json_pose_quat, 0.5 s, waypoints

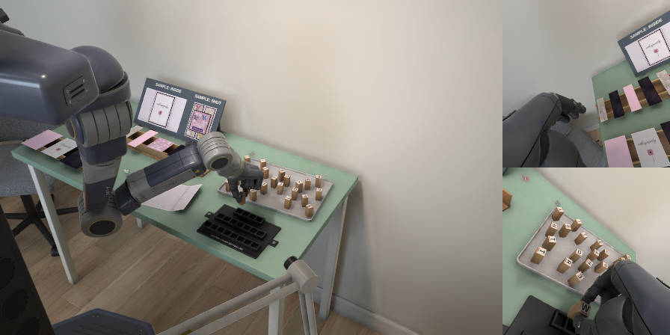R 366 -386 70, 0 -1 -100, 95 -32 1, 3, tips 15 34 124, 16 60 125, 7 45 62, -10 43 56, -22 41 51. L 454 330 321, 0 0 -100, -100 0 0, 96, tips 15 12 123, 21 -106 124, 4 -106 125, -13 -107 122, -28 -104 102. Base. Camera -504 -684 801, 78 25 -57, 30 -95 0
{"right": {"position": [0.366, -0.386, 0.070], "rotation": [0.007, 0.812, 0.584, -0.003], "gripper": 0.003, "thumb": [0.015, 0.034, 0.124], "index": [0.016, 0.060, 0.125], "middle": [0.007, 0.045, 0.062], "ring": [-0.010, 0.043, 0.056], "little": [-0.022, 0.041, 0.051]}, "left": {"position": [0.454, 0.330, 0.321], "rotation": [0.001, 0.707, -0.707, 0.000], "gripper": 0.096, "thumb": [0.015, 0.012, 0.123], "index": [0.021, -0.106, 0.124], "middle": [0.004, -0.106, 0.125], "ring": [-0.013, -0.107, 0.122], "little": [-0.028, -0.104, 0.102]}, "base": [0.000, 0.000, 0.000]}

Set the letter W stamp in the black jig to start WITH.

{"right": {"position": [0.360, -0.381, 0.054], "rotation": [-0.001, 0.794, 0.608, 0.000], "gripper": 0.000, "thumb": [0.016, 0.044, 0.121], "index": [0.017, 0.050, 0.122], "little": [-0.021, 0.041, 0.051]}, "left": {"position": [0.455, 0.330, 0.321]}}
